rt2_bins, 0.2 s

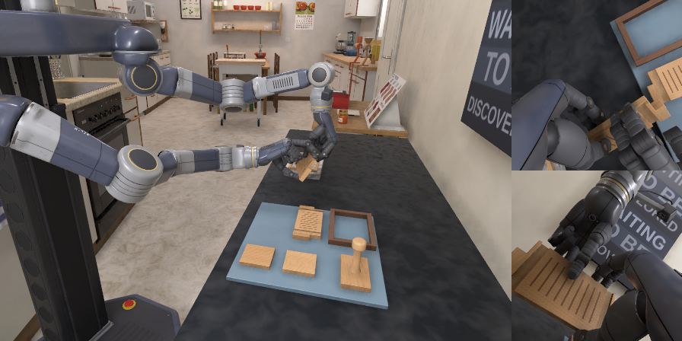R 519 361 131, 78 30 -55, 47 29 83, 62, tips 16 8 125, 24 85 126, 6 84 125, -10 43 56, -22 42 51. L 521 411 141, -48 -27 -83, -79 -27 54, 9, tips 15 -33 125, 24 -57 126, 6 -58 125, -10 -40 66, -21 -39 59. Camera 751 -496 477, -38 84 -39, 91 42 2

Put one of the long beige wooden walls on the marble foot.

0 128 128 129 128 128 128 89 127 111 130 128 137 128 128 137 129 128 128 128 128 128 128 128 128 128 128 128 128 255 129 125 126 128 129 127 128 129 127 128 128 127 128 128 127
